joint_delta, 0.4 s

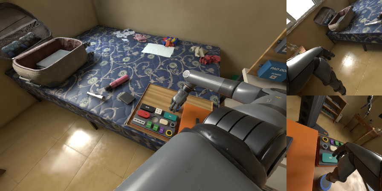R joints -26 73 5 95 112 -77 -104, 303 -492 89, 0 1 -100, 3 100 1, 60, tips 17 8 124, 27 85 125, 6 85 124, -13 41 66. L joints -19 51 33 136 59 -85 14, 419 439 334, 0 0 -100, -100 0 0, 96, tips 17 13 122, 29 -106 123, 6 -107 125, -18 -107 121. Torso joints 472. Base. Head -38 50. Camera 111 -48 723, 51 -40 -76, -62 -79 0

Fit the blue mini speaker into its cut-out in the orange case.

R597483455388484453463501t500500500i500500500m500500500r500500500 B500500500 E500500
